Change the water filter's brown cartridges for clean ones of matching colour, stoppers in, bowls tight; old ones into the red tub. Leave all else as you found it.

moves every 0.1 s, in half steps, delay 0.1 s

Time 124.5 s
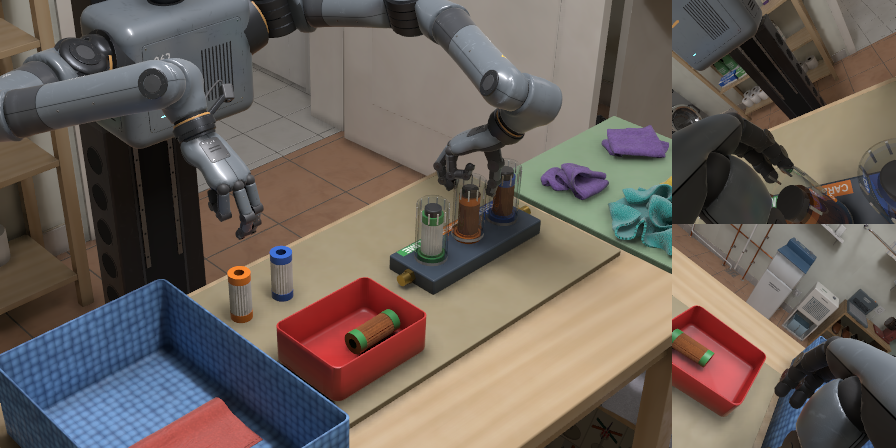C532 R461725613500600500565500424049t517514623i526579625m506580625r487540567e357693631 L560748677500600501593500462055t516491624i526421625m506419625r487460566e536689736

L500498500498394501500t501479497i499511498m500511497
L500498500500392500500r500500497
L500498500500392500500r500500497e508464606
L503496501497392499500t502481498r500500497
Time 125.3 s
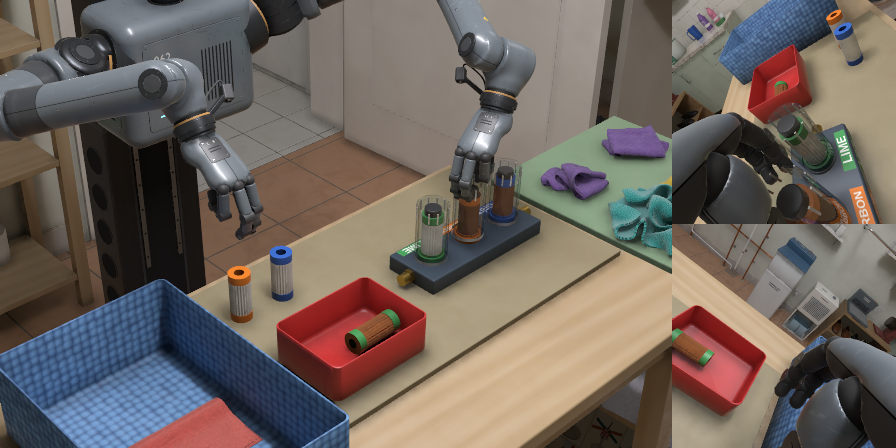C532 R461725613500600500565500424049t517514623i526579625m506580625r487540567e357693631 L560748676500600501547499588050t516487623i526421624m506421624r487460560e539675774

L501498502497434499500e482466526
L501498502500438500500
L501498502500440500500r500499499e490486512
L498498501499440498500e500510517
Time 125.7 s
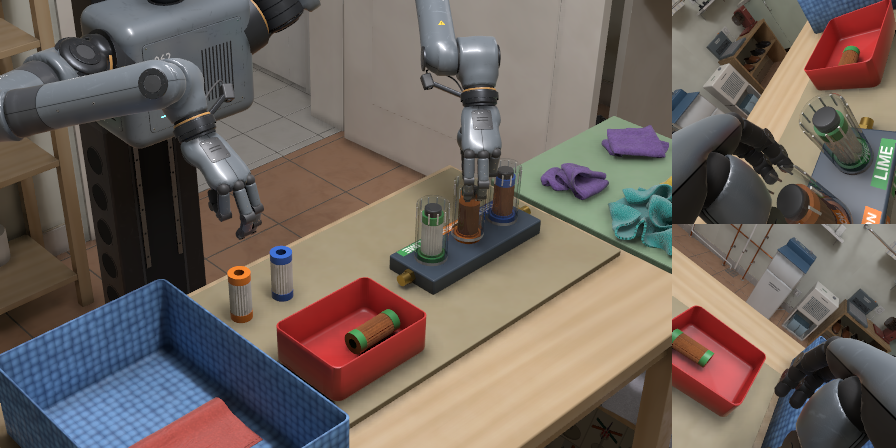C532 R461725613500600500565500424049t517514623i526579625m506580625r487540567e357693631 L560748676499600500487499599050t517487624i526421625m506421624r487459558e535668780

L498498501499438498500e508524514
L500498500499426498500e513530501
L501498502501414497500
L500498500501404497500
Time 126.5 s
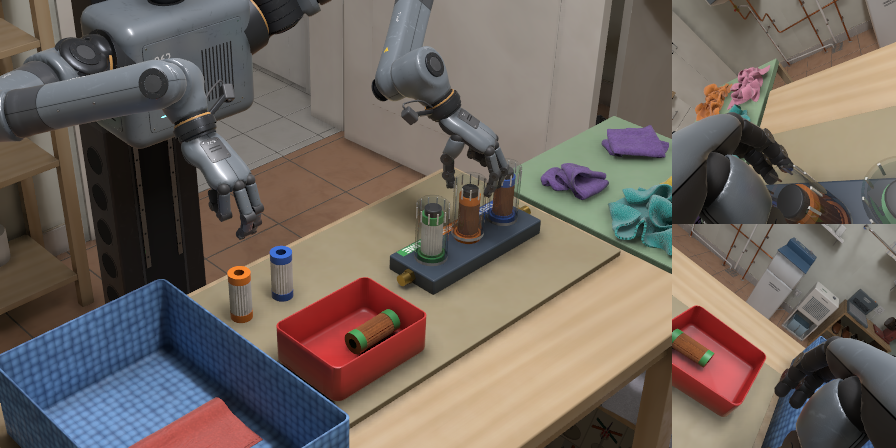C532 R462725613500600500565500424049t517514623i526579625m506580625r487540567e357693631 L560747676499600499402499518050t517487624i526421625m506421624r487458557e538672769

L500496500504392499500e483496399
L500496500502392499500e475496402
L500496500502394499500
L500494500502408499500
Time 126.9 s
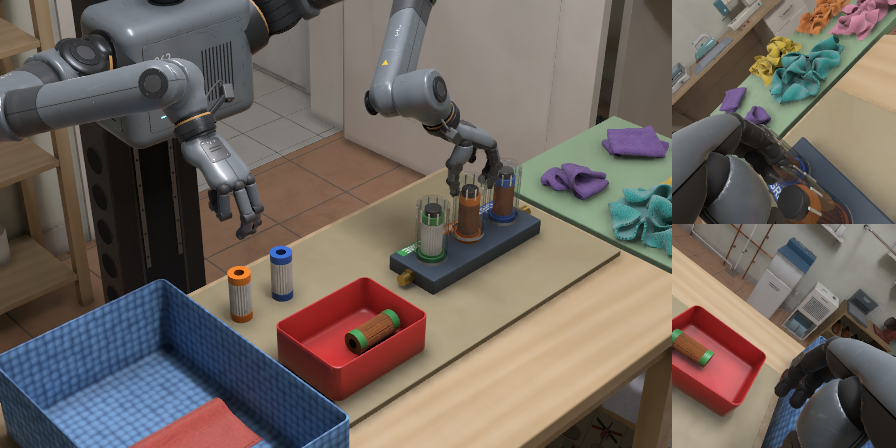C532 R462725613500600500565500424049t517514623i526579625m506580625r487540567e357693631 L560747676500600499420499440050t517488624i526421625m506421624r487458557e534670747

L500496500502424499500e478506442
L500498500502454499500e478492459
L500498500500482500500
hold
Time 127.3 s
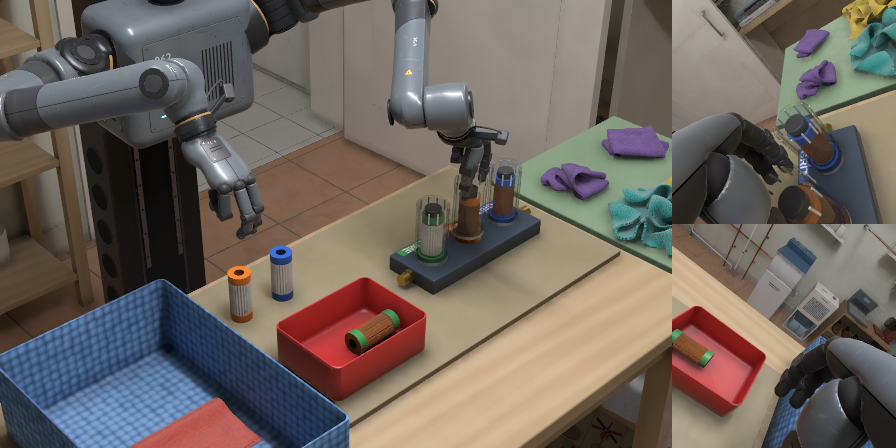C532 R462725613500600500565500424049t517514623i526579625m506580625r487540567e357693631 L560746676501600500463500407050t516488624i526421625m506421624r487458557e530671735

hold
hold
hold
L500484500e490484497
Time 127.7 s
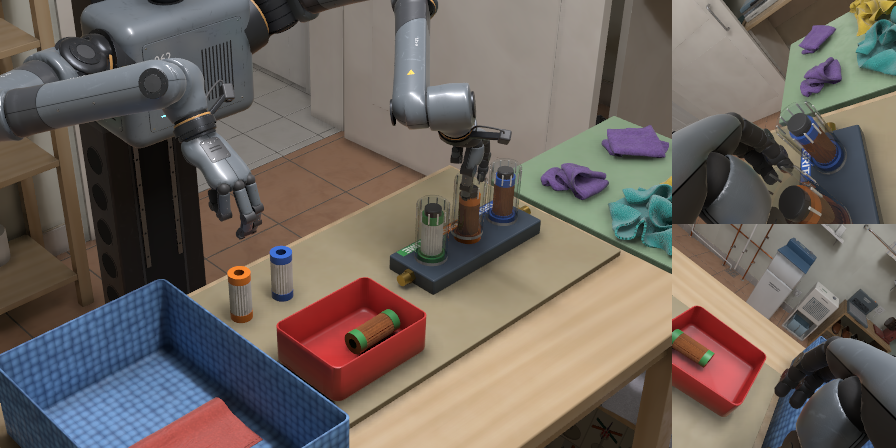C532 R462725613500600500565500424049t517514623i526579625m506580625r487540567e357693631 L560746676500600500466500406050t516488624i526421625m506421624r487458557e530671735

L498466501500504500500e482468498
L498438501500516500500e485462512
L500414500500530500500e490458530
L501400502500548500500e494452545
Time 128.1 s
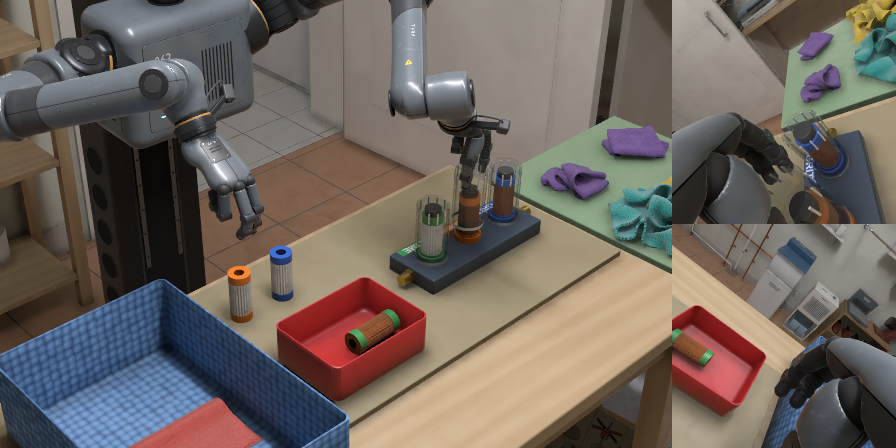C532 R461725613500600500565500424049t517514623i526579625m506580625r487540567e357693631 L560739676500600500461500408050t516488624i526421625m506421624r487458557e527666736

L502402499502560499500e494456552
L514424486502558499500e497474536
L528458468500550500500e501494513
L546500448500554500500
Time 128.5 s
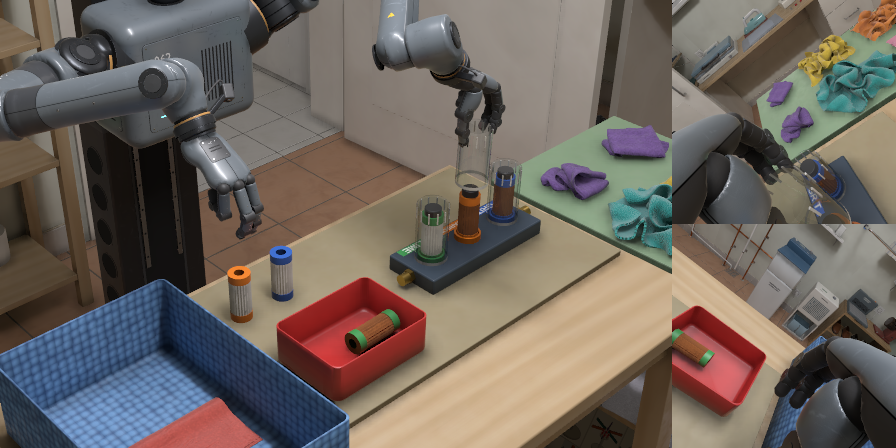C532 R461725613500600500565500424049t517514623i526579625m506580625r487540567e357693631 L561721675500600500432500427050t516488624i526421625m506421624r487458557e526657745

L557538437500564500500
L558564439500570500500
L551582448498570501500
L537596462498570501500
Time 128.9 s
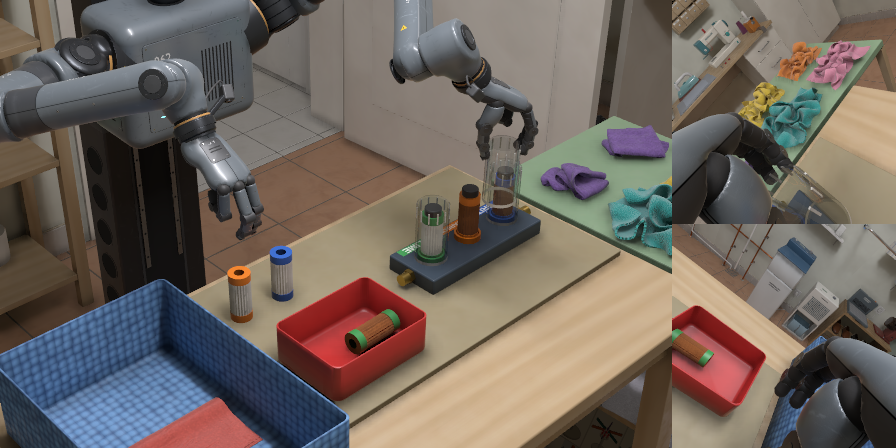C532 R461725613500600500565500424049t517514623i526579625m506580625r487540567e357693631 L571723664500600501407500464050t517488624i526421625m506421624r487458557e529663744

L525602475498566501500
L512600487498548501500
L503592497497526499500e514532503
L500568500497510499500
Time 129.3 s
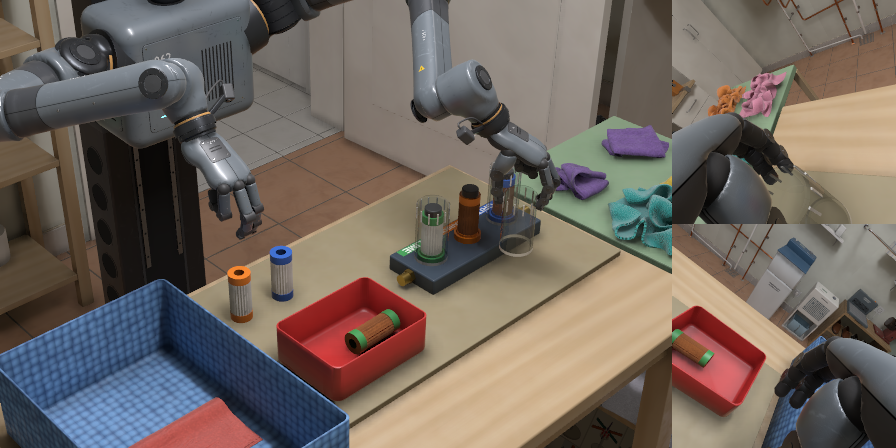C532 R462725613500600500565500424049t517514623i526579625m506580625r487540567e357693631 L579745656500600501401500516050t516488624i526421625m506421624r487458557e535673747

L498542501
L498528501
L498522501
L500512500
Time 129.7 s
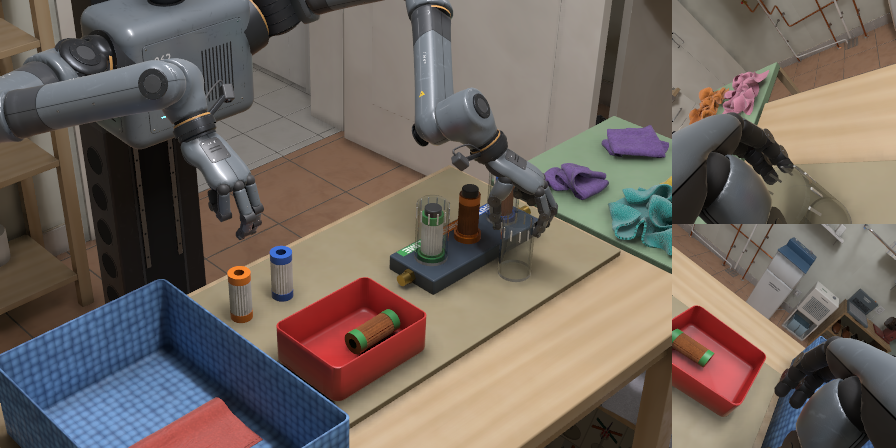C532 R461725613500600500565500424049t517514623i526579625m506580625r487540567e357693631 L579757656501600500402501520050t516488624i526421625m506421624r487458557e536677746

hold
L500506500
hold
Lt502485498i499508499m500507499r500499500
Lt501495500i500503500m500503500r500499500
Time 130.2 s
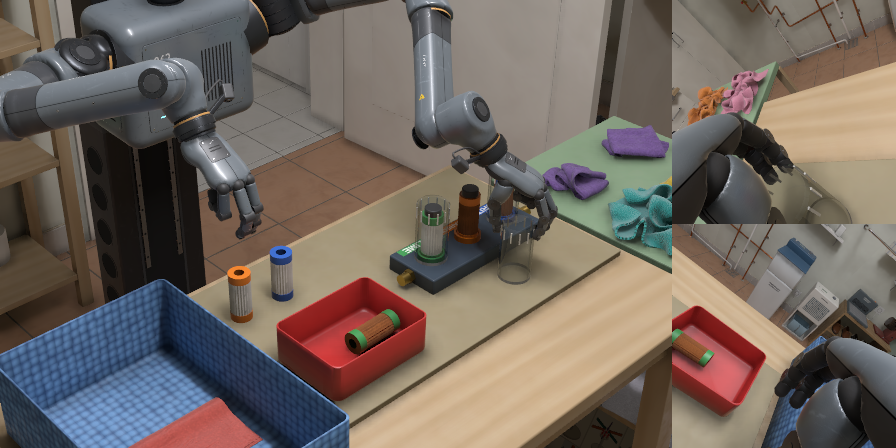C532 R461725613500600500565500424049t517514623i526579625m506580625r487540567e357693631 L579757656501600500402501520050t516488624i526422625m506421624r487458557e537677746

L500504500t500501500i500499500m500499500r500501500
Lt500501500i500499500m500499500r500501500
L498498501t500501500i500498500m500498500
L498482501t500502500i500498500m500498500
L498462501t500505500i501493500m500494500r500500502
L491448510500510500500t501506500i501492500m500493500r500501505
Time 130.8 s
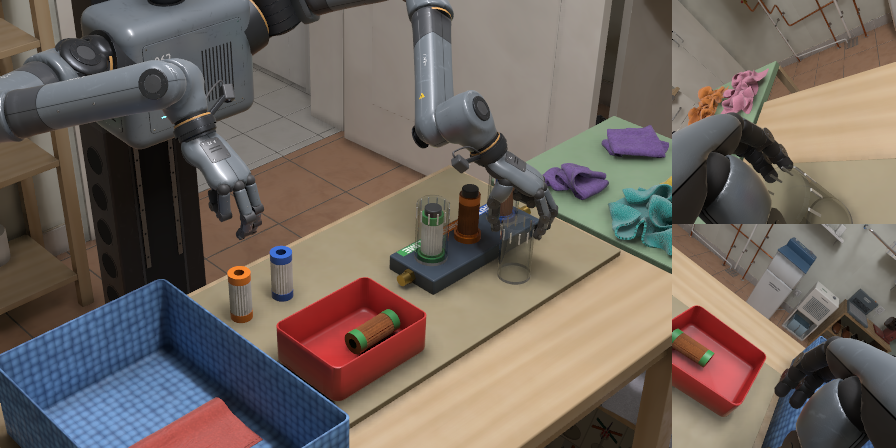C532 R462725613500600500565500424049t517514623i526579625m506580625r487540567e357693631 L579756656501600500402501520056t516491624i527419625m506418624r487458557e537677746

L479446523500522500500t501504500r500501505e500466549
L461450545500540500500t501501500i500498500r500501506
L445456562501558502500r500501505
L437466571501564502500
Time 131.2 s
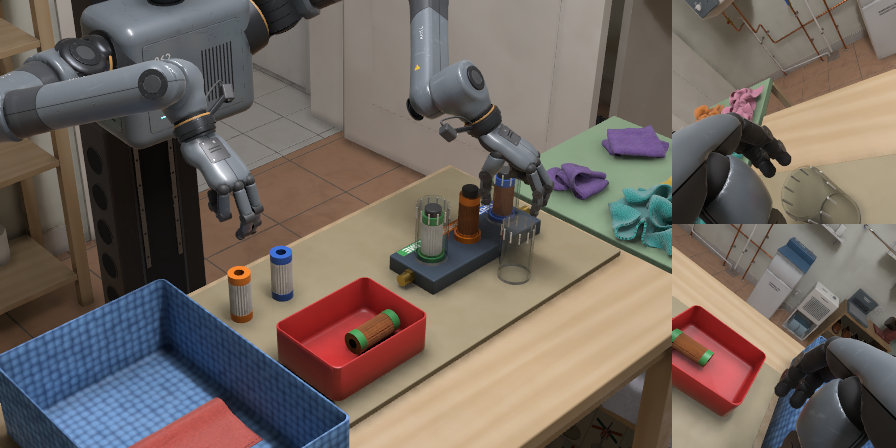C532 R461725613500600500565500424049t517514623i526579625m506580625r487540567e357693631 L576746659501600500405501532068t517496624i527411625m506412624r487459562e537670757

L440474566500558500500r500500502
L453484550500540500500
L469490531501520502500
L484496515
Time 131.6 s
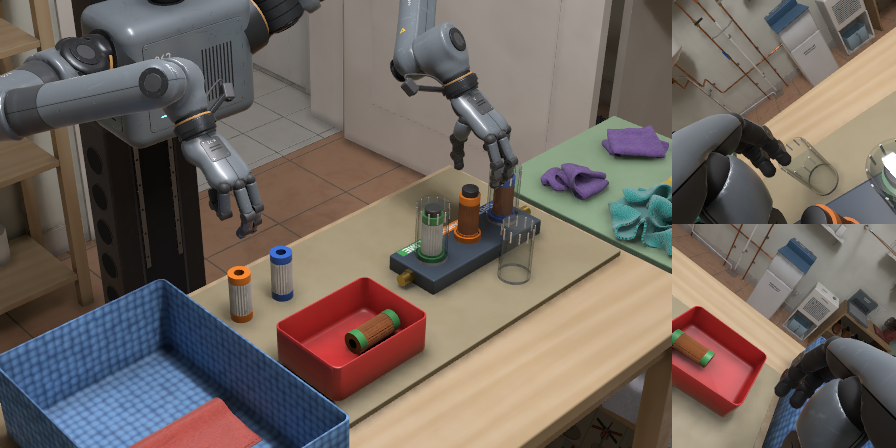C532 R462725613500600500565500424049t517514623i526579625m506580625r487540567e357693631 L562739675501600500429501570067t517495624i527412625m506412624r487460566e536671781

L497500503501502502500
hold
hold
L500516500t500497500i500502500m500503500e500496494
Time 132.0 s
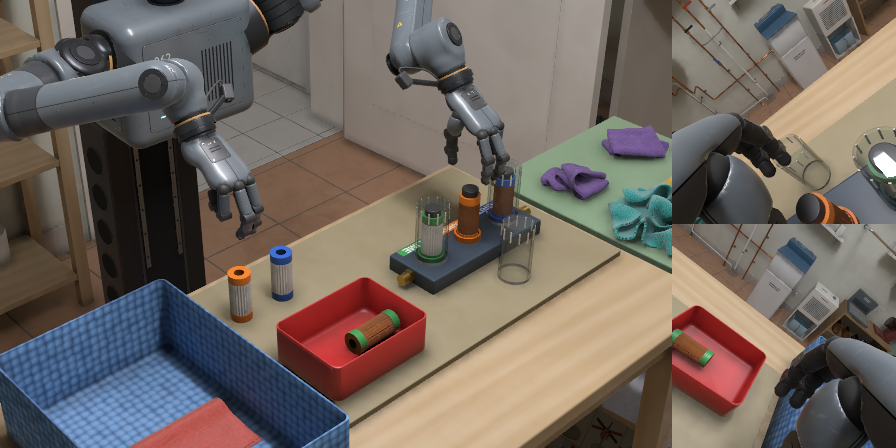C532 R461725613500600500565500424049t517514623i526579625m506580625r487540567e357693631 L560739677500600500432500573067t517495624i527412625m506412624r487460566e535671784

L499532498t500491500i499507500m500508500
L499532498500498500500t500488500i499511500m500512500
L500528500t500498500i500500499m500501500
L500526500t500492499i500503499m500503499r500500499
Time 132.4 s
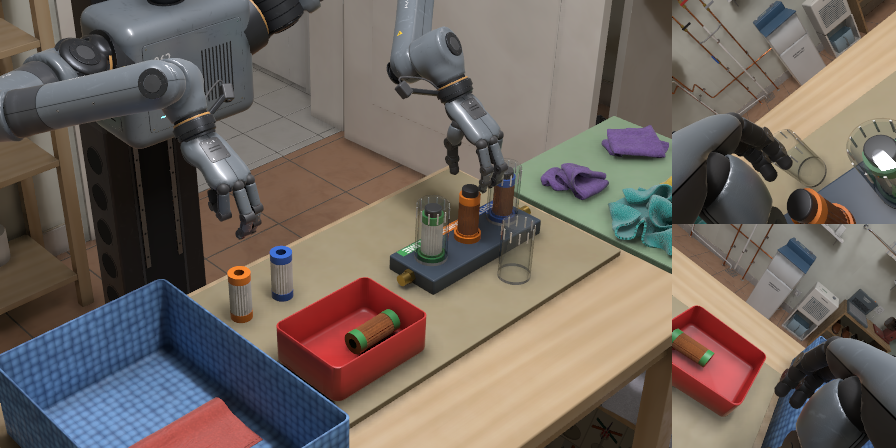C532 R461725613500600500565500424049t517514623i526579625m506580625r487540567e357693631 L560744676500600500431500572053t517488624i527418625m506419624r487460566e536671782

L500522500t500498500i500504500m500503500r500500501
L498514501t500497500r500500501
Lt500497500i500502500m500501500r500500501
L500500500t501487498i500505499m500505499r500500497
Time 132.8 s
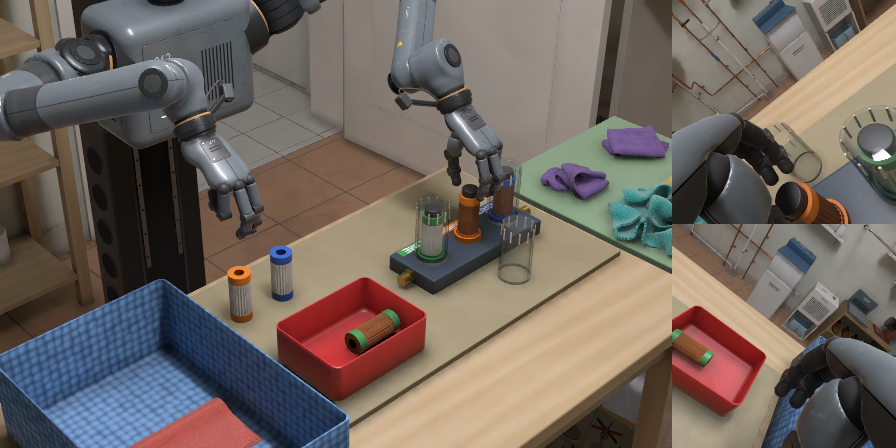C532 R461725613500600500565500424049t517514623i526579625m506580625r487540567e357693631 L560748676500600500431500572045t517483623i526422624m506422624r487460567e537673781

Lt500499500i500502500m500501500r500500499
Lt500504501i500500501
Lr500500502
Rt500495500i501505500m500505499 Lt500497500i500505500m500504500r500500501
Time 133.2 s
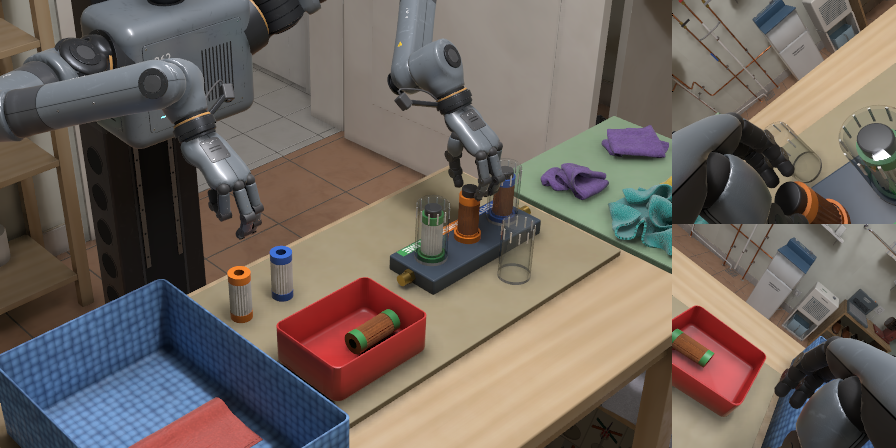C532 R461725613500600500565500424049t517514623i526579625m506580625r487540567e357693631 L560749676500600500431500572036t517478623i526425624m506425624r487460565e537673781

Rt500492500i501508500m500507499 L500500500500504500500i499506500
Rm500506500 Lt500494500i499506500m500504501
Lt500496500i499506500m500504500
Rt500499500 Lt500496500i499506500m500505500
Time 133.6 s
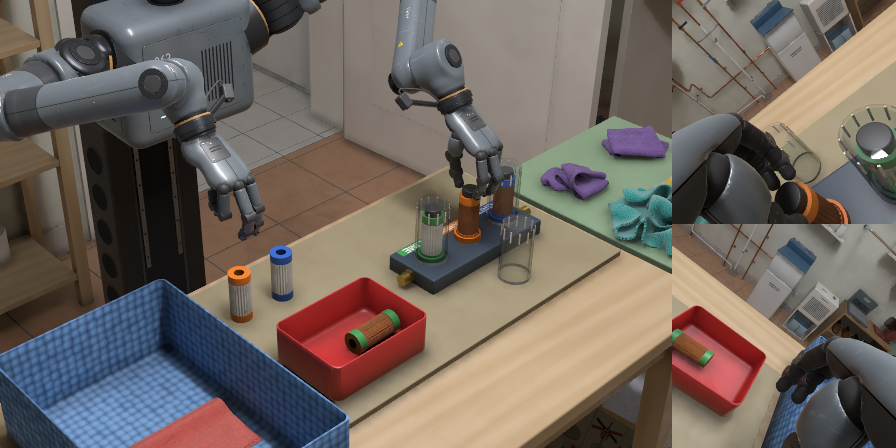C532 R461725613500600500565500424060t517509623i527585625m506585624r487540567e357693631 L560749676500600500432500573033t517478624i526429625m506428624r487460567e537673781

Lt500496500i499506500m500505500
Lt500499500i500502500m500505500
L500502500t500501500m500505500
Lm500505500
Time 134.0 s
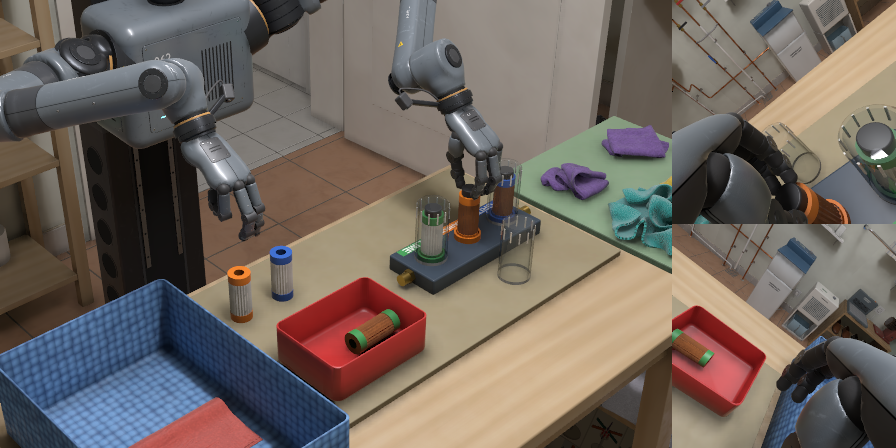C532 R461725613500600500565500424064t517506623i527587625m506587625r487540567e357693631 L560749676500600500432500573024t517474624i525434625m506434625r487460567e537673781

Lt501482495i499511497m500506497r500500499
Lt503468489i499517494m500511494r500500497
Li499515495
L500492500t504468488i499517494m500514494r500500497
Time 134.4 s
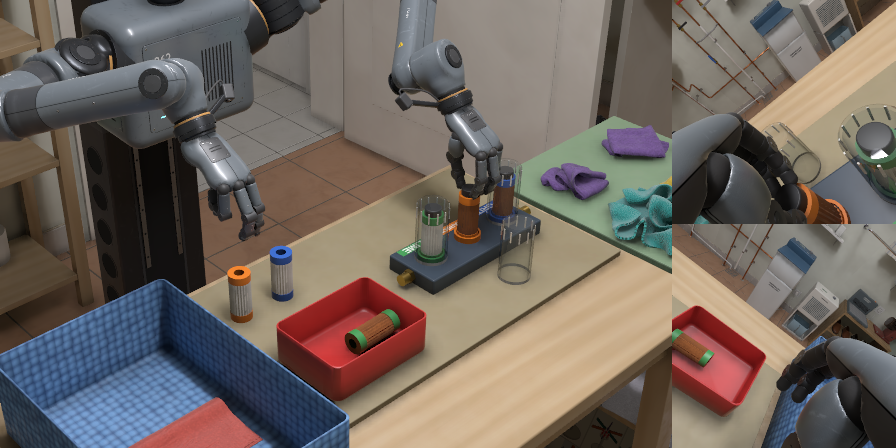C532 R461725613500600500565500424064t517506623i527587625m506587625r487540567e357693631 L560749676500600500432500573020t517473623i525436625m506436624r487460565e537673781

L501482502r500500497
L500468500r500500497
L498458501r500500497
L496440500t505467486i498519493m500515493r500500497
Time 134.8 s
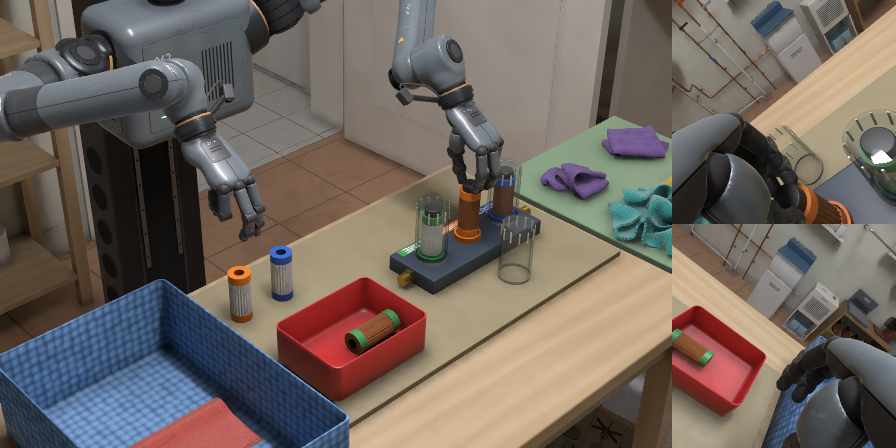C532 R462725613500600500565500424064t517506623i527587625m506587625r487540567e357693631 L560745676500600500432500573020t516473623i525437625m506436624r487460562e536672782

L492416497499502503500t506463484i498521492m500517492e487476511
R505498507 L481402495493504509500t506459480i498523490m500519490r500499498e484476519
R515496518503500497500 L462400491484506519500t507458479i498524490m500520490e485486527
R530492533510502488500 L446408487477508528500r500499499e487494528
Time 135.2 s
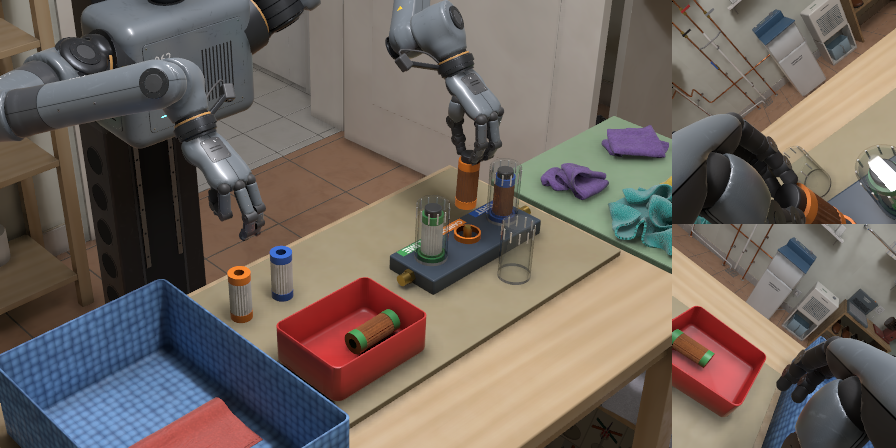C532 R462725613500600500565500424064t517506623i527587625m506587625r487540567e357693631 L559731676498600499433500574019t516472623i525436625m506436624r487460559e533668785

R547488550519506476500 L432420483472510534500r500499499
R559486563526508467500 L419438478473510536500
R563486568532510460500 L411454474473510536500
R564486572532510456500 L403474471474510538500
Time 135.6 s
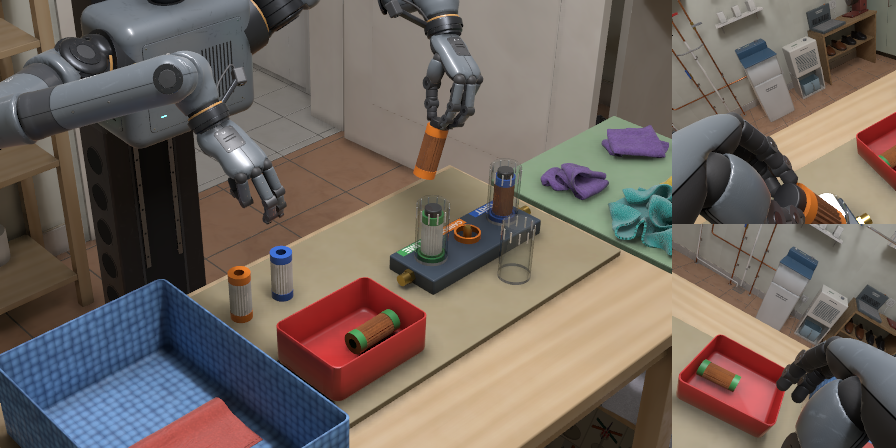C532 R472722624517598513562500421064t517506623i527587625m506587625r487540567e361696629 L542711671473594479439500579019t516472623i525436625m506436624r487458557e531667791

R564488572531510454500 L401496470474510538500
R563488570530508456500 L408520473477510535500e503504497
R560488567525508460500 L428544479482508531500e505504492
R549490554517506472500 L452550486489504521500
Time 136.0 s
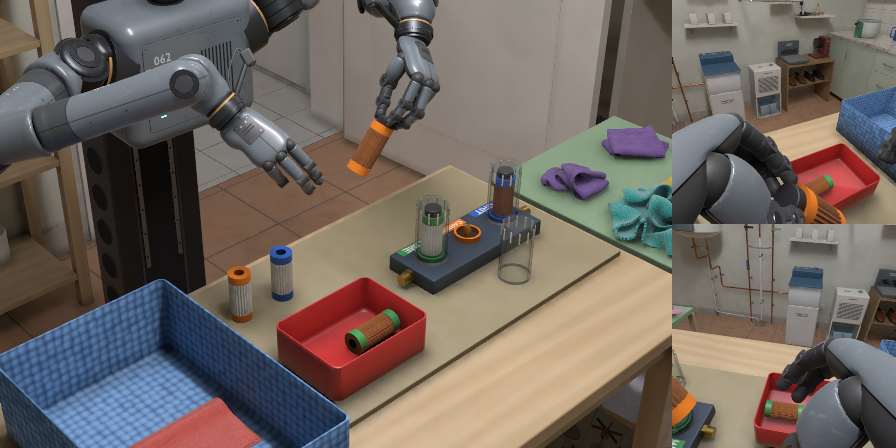C532 R487719641548581533556500417064t517506623i527587625m506587625r487540567e365702628 L521709664448578465445500584019t516472623i525436625m506436624r487458557e531668792

R533494537509504486500 L476544494495502510500
R519496521504502494500 L493528498
L498510501498500501500
hold
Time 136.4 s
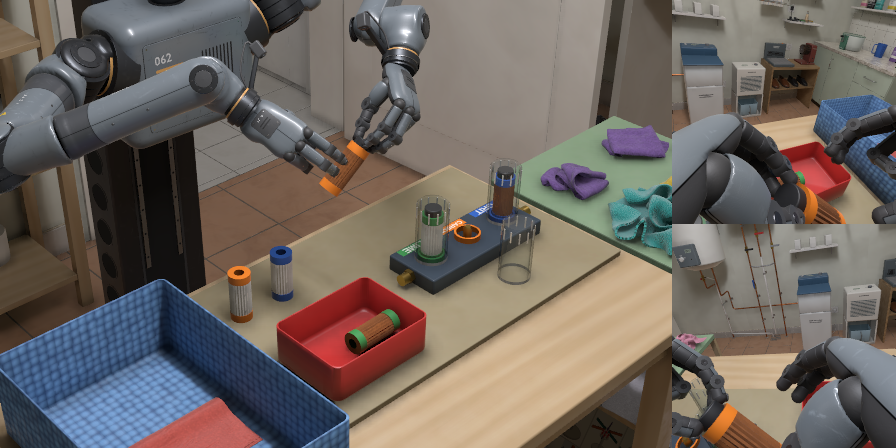C532 R495717650560571538553500415064t517506623i527587625m506587625r487540567e371706626 L514717661440571463447499585019t516472623i525436625m506436624r487458557e533670790

hold
hold
hold
R510516509t500504500i500497500m500497500
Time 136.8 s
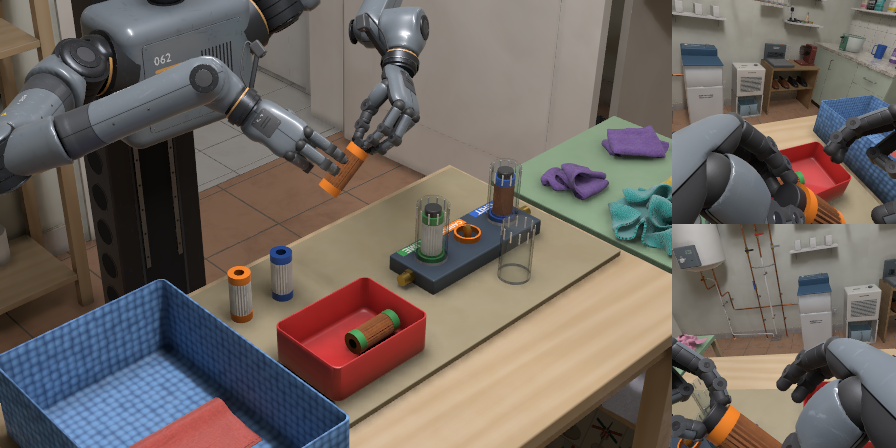C532 R495717650560571538553500415064t517506623i527587625m506587625r487540567e371706626 L514717662440571462447500585019t516472623i525436625m506436624r487458557e533670790

R520532518t500506500i500495500m500495500
R531542525m500495500
R535542525502500499500t500501500i500499500m500499500
R529534519t500509500i500496500m500496499r500500499
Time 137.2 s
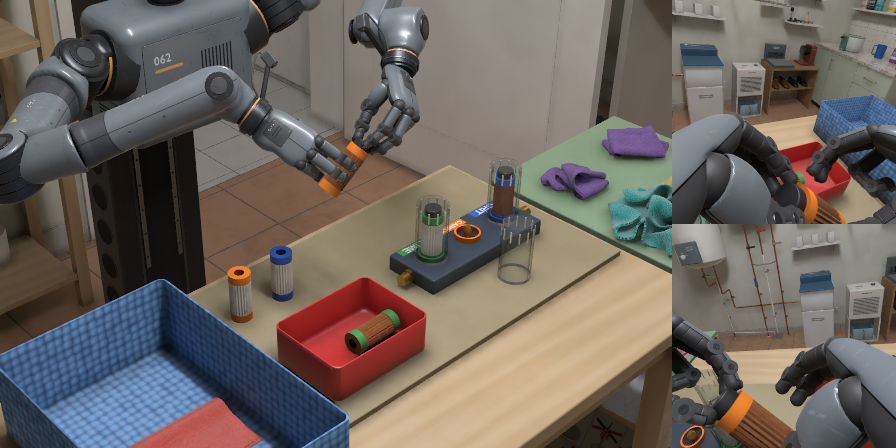C532 R500724654560571538553501415054t517512623i527583625m506582625r487540567e376709625 L514717662440571462447500585019t516472623i525436625m506436624r487458557e533670790

R520524512t500501500i500498500m500498500r500501500
R509512507t500507500i500496500m500495500r500500499
R501504504t500498500i500499500m500501500r500500501
Rm500501500
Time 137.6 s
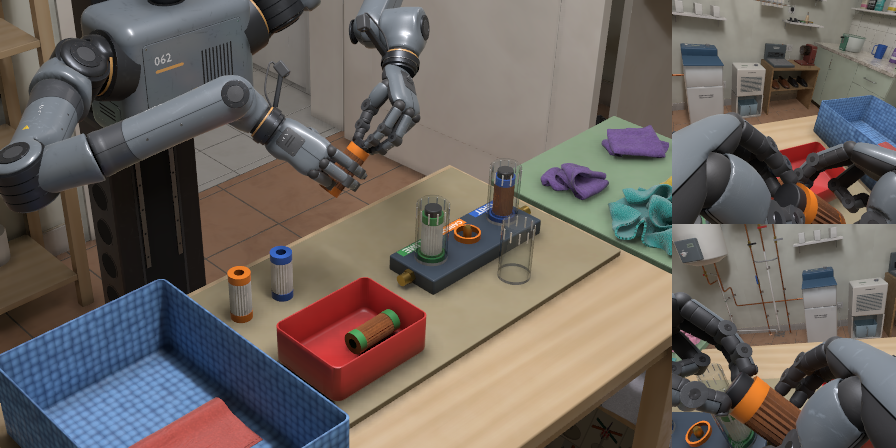C532 R504729656560570538553501415048t517516624i527580625m506579625r487541566e381713625 L514717662440571462447500585019t516472623i525436625m506436624r487458557e533670790

Ri500501500
Rt500503500i500497500m500497500
Rt500505500i500495500m500495500
Rt500505500m500495500
Rt500504500i500495500m500495500
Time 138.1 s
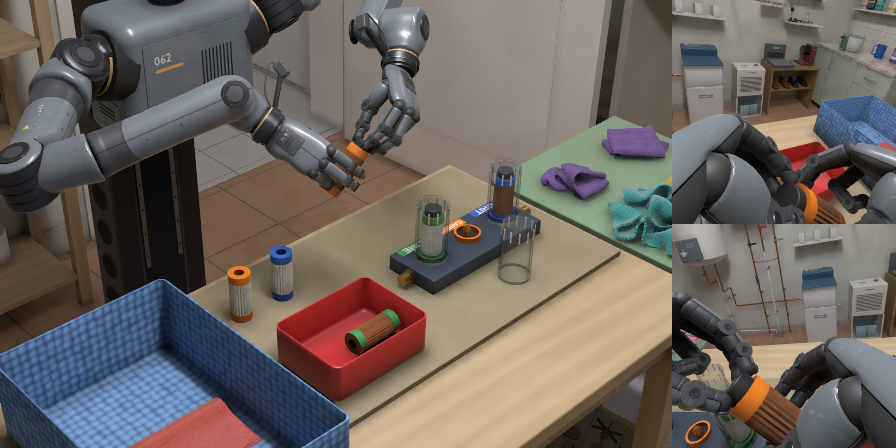C532 R504729656560570538553501415046t517516624i526578625m506578625r487540567e381713625 L514717662440571462447500585019t516472623i525436625m506436624r487458557e533670790

Rt500504500i500495500m500495500 Lt508459480m500521489r500499499
Rt500504500i500495500m500495500
Rt500499500i499495500m500495500
Ri499494500m500498500
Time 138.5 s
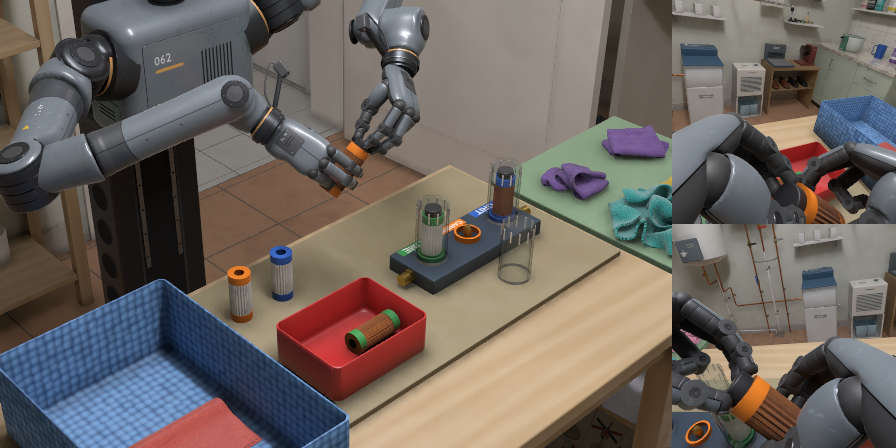C532 R504729656560570538553501415034t517521624i526571625m506571625r487540567e381713625 L514717662440571462447500585019t517472623i525436625m506436624r486457556e533670790

Rt501517496i499492498m500493497r500500498
Rt503535488i499486495m500486494r500500497
R498500501t506546480i498480492m500481491r500500497 L503498501
R495506498i498479492r500500497 L508494503
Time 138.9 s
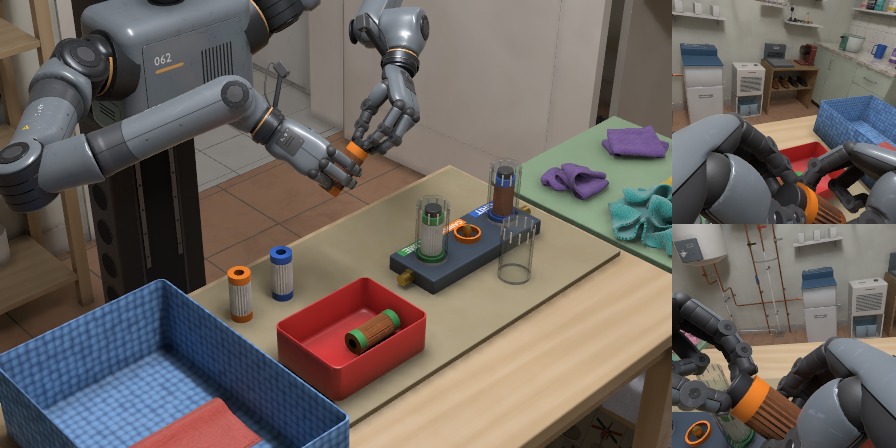C532 R504729656560570538553501415030t516522623i525568625m506568624r487540566e381713625 L514717662440571462447500585019t517472623i525436625m506436624r486457556e533670790

R489512494t506543481i498477492m500479491r500500497 L514486508
R485518489500502500500r500500497 L517478511
R483518489r500500497 L520474512
R484514491 L518476513
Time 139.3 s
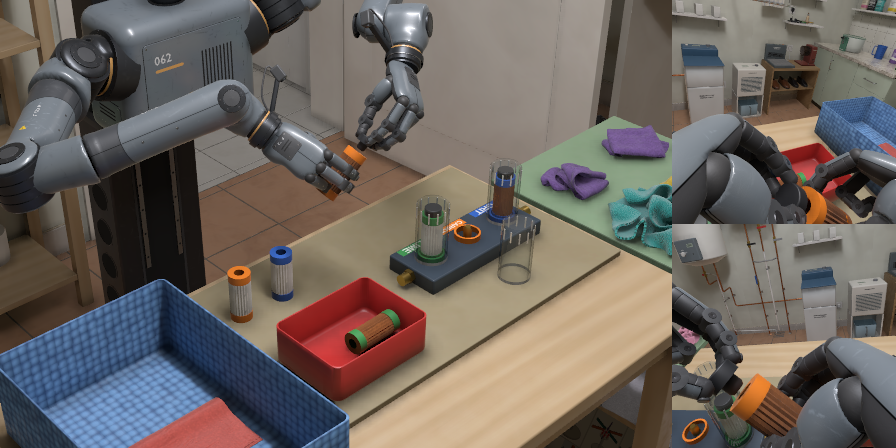C532 R502731655560570538553501415028t516524623i525568624m506568624r487540562e378713625 L516715663440570462447500585019t518472623i525436625m506436624r486457556e532670792

R486514486r500501497 L514480509
R481514462496498506500 L500488500
R478512436492496514500 L480498488501502497500
R477506412487496522500r500501498 L453510471506504489500
